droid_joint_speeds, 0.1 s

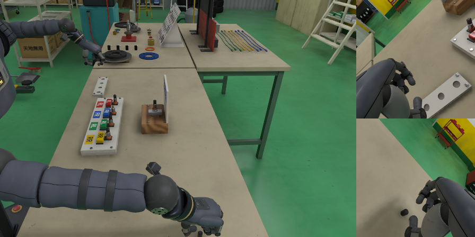R joints 69 59 -74 50 101 -45 -28, 656 -536 37, 6 1 -100, 98 16 6, 14, tips 17 27 107, 17 67 107, 6 44 74, -10 40 66, -21 39 59. L joints 122 110 -119 126 80 -57 4, 401 419 123, 5 -1 -100, -96 26 -6, 14, tips 17 -27 106, 18 -67 108, 7 -44 74, -10 -40 66, -21 -39 60. Torso joints 653. Base. Camera 478 -925 621, 22 82 -52, 97 -24 3

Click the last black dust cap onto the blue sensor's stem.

[-0.06, -0.05, 0.01, -0.04, 0.01, 0.06, -0.02, 0.86, 0.000, 0.000, 0.000, 0.000, 0.000, 0.000, 0.000, 0.000, 0.000, 0.000, 0.000, 0.000, 0.000, 0.000, 0.000, 0.00, 0.00, 0.00, 0.00, 0.00, 0.00, 0.00, 0.86, 0.000, 0.000, 0.000, 0.000, 0.000, 0.000, 0.000, 0.000, 0.000, 0.000, 0.000, 0.000, 0.000, 0.000, 0.000, -0.001, 0.000, 0.000, 0.00]
